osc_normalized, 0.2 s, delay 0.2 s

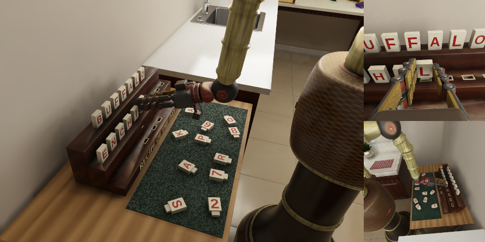R 619 384 136, 88 30 -36, 32 -95 0, 33. Camera 76 970 645, 45 -67 -60, -81 -59 5

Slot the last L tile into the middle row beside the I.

[0.004, 0.001, -0.027, 0.000, 0.000, 0.000, 0.62]
